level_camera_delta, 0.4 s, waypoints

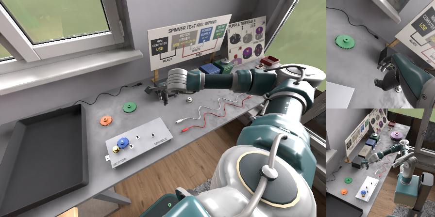R 2 470 446, 0 100 0, -32 0 95, 30, tips 15 24 124, 24 69 125, 6 69 125, -10 40 66, -22 39 60. Base. Camera 554, 0 77 64, 100 0 0

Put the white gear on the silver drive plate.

R644523574501501500501t500500500i500500500m501501500r500500500l500500500
